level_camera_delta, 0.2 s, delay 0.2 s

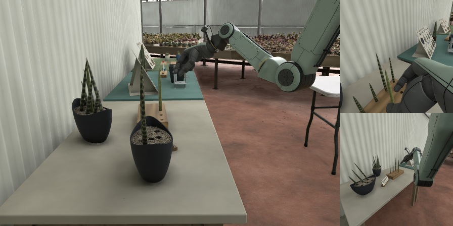R 36 198 1276, -61 75 -27, -41 -1 91, 16, tips 20 31 148, 20 81 150, 8 52 89, -14 49 80. Base. Camera 437, -1 29 96, 100 2 0

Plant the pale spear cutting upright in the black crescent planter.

R469534560499517500500t501500500i500500500m500500499r500500499
